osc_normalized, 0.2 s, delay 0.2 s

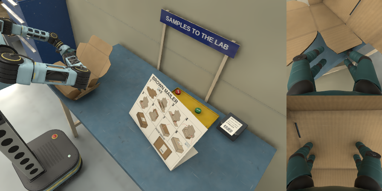R 392 -23 15, 0 0 -100, -5 100 0, 105, tips 18 -60 131, 19 60 131, -19 60 131, -19 -61 131. L 522 214 27, 25 -78 -57, -56 36 -74, 41, tips 19 25 131, 19 -32 131, -19 -29 131, -19 34 131. Base. Camera 18 -972 956, 51 45 -73, 71 -70 6

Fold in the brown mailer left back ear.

[-0.001, 0.001, -0.003, 0.000, 0.000, 0.000, -0.87, 0.000, 0.000, 0.000, 0.000, 0.000, 0.000, 0.000, 0.000, 0.000, 0.000, 0.000, 0.000, 0.000, 0.000, 0.000, 0.000, 0.000, 0.000, 0.50, 0.000, -0.015, 0.000, 0.000, 0.017, 0.000, 0.000, 0.018, 0.000, 0.000, -0.017, 0.000, 0.000, 0.000, 0.000]
